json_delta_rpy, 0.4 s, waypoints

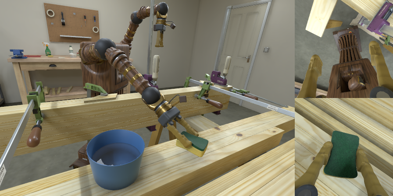R 693 -582 884, 80 -29 -53, -34 -94 0, 49. L 430 -27 1180, 0 0 -100, 0 -100 0, 100. Camera 668 -1054 1187, -26 90 -34, 95 30 6

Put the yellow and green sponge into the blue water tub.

{"right": {"position": {"x": -46.9, "y": -33.6, "z": 37.3}, "rotation": {"roll": 2.5, "pitch": 4.0, "yaw": -7.1}, "grip": 0.48}, "left": {"position": {"x": 0.2, "y": 0.2, "z": 0.4}, "rotation": {"roll": -0.1, "pitch": -0.1, "yaw": 0.0}}}
